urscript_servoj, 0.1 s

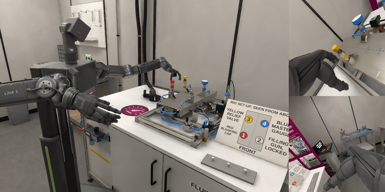R joints 77 113 -64 127 76 -31 103, 454 -410 404, 67 61 -43, 67 -74 0, 81, tips 13 -10 103, 18 89 104, 3 90 105, -11 90 102, -24 88 86. L joints 56 63 -29 58 44 -63 21, 577 658 234, 11 12 -99, -79 -60 -16, 69, tips 12 2 104, 20 -80 106, 5 -80 105, -8 -34 56, -18 -33 50. Torso joints 778. Base. Camera 690 -956 650, -22 92 -33, 97 23 0
servoj([1.3377, 1.9672, -1.1131, 2.2215, 1.3179, -0.5401, 1.7926]) # right
rq_move(0) # right
set_thumb([0.013, -0.010, 0.103]) # right
set_index([0.018, 0.089, 0.104]) # right
set_middle([0.003, 0.090, 0.105]) # right
set_ring([-0.011, 0.090, 0.102]) # right
set_little([-0.024, 0.088, 0.086]) # right
servoj([0.9827, 1.1054, -0.5031, 1.0098, 0.7598, -1.0996, 0.3613]) # left
rq_move(36) # left
set_thumb([0.012, 0.002, 0.104]) # left
set_index([0.020, -0.080, 0.106]) # left
set_middle([0.005, -0.080, 0.105]) # left
set_ring([-0.008, -0.034, 0.056]) # left
set_little([-0.018, -0.033, 0.050]) # left
set_torso([0.778])
set_base([0.000, 0.000, 0.0000])

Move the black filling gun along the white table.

servoj([1.3379, 1.9685, -1.1128, 2.2224, 1.3178, -0.5395, 1.7934]) # right
servoj([0.6559, 1.0843, -0.2397, 1.2219, 0.6547, -1.1035, 0.5038]) # left
set_middle([0.006, -0.081, 0.106]) # left
set_ring([-0.008, -0.033, 0.056]) # left
set_base([0.000, 0.000, 0.0001])
